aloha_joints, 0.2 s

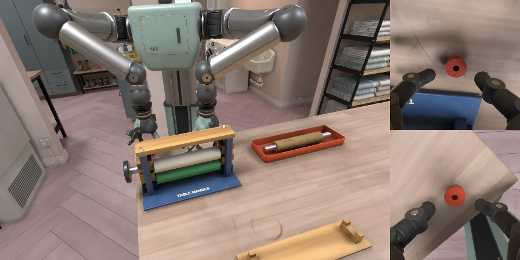R joints 102 11 -127 115 -53 -3 -59, 399 -49 44, 0 0 -100, -37 -93 0, 45, tips 0 -32 145, 23 98 133, 0 31 147, -23 103 129. L joints 96 40 -123 126 -64 -12 106, 380 192 45, -1 0 -100, -42 91 1, 45, tips 0 32 144, 23 -100 132, 0 -31 147, -23 -101 131. Torso joints 856. Base. Camera 1071 243 544, -85 -12 -52, -11 99 -5
[1.679, 0.702, -2.141, 2.199, -1.114, -0.214, 1.851, 0.36, 0.000, 0.032, 0.144, 0.023, -0.100, 0.132, 0.000, -0.031, 0.147, -0.023, -0.101, 0.131, 1.784, 0.185, -2.224, 2.004, -0.928, -0.048, -1.029, 0.36, 0.000, -0.032, 0.145, 0.023, 0.098, 0.133, 0.000, 0.031, 0.147, -0.023, 0.103, 0.129, 0.856, 0.000, 0.000, 0.000]

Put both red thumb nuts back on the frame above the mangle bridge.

[1.645, 0.698, -2.153, 2.177, -1.094, -0.250, 1.830, 0.36, 0.000, 0.033, 0.145, 0.023, -0.104, 0.128, 0.000, -0.031, 0.146, -0.023, -0.103, 0.129, 1.747, 0.186, -2.233, 1.979, -0.921, -0.066, -1.053, 0.36, 0.000, -0.033, 0.145, 0.023, 0.102, 0.129, 0.000, 0.031, 0.147, -0.023, 0.103, 0.129, 0.856, 0.000, 0.000, 0.000]
